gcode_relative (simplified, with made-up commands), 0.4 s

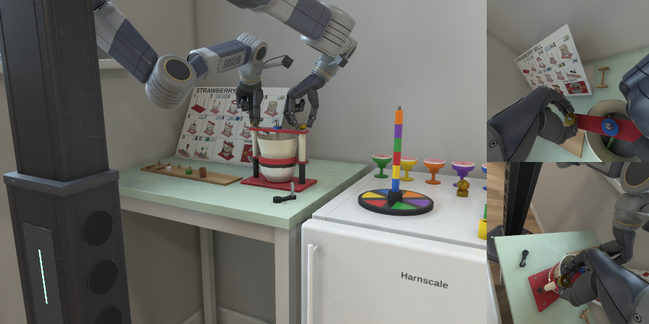R 570 -128 1037, 0 -1 -100, -58 81 -1, 22, tips 15 27 125, 24 63 126, 6 64 126, -10 41 66, -21 39 60. L 573 27 1038, 0 0 -100, -82 -58 0, 22, tips 15 -27 125, 24 -64 126, 6 -64 126, -10 -40 66, -21 -39 60. Base. Camera -564 -654 1218, 82 53 -23, 53 -85 -3

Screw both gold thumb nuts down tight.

T1 G91 G1 X0.4 Y-0.3 Z-0.4 A-0.1 B-0.5 C-28.4 S4.1
T1 M100 (thumb) 0.8 12.5 -4.6
T1 M100 (index) -0.1 -5.1 -1.3
T1 M100 (middle) 0.0 -5.5 -2.2
T1 M100 (ring) 0.1 0.0 -4.7
T1 M100 (little) 0.6 0.0 -3.1
T2 G91 G1 X0.1 Y0.0 Z-0.5 A-0.4 B-0.1 C-29.9 S3.5
T2 M100 (thumb) 1.6 -13.8 -5.2
T2 M100 (index) -0.8 7.8 -2.4
T2 M100 (middle) -0.2 7.0 -2.5
T2 M100 (ring) 0.1 0.1 -4.6
T2 M100 (little) 0.8 -1.1 -4.8
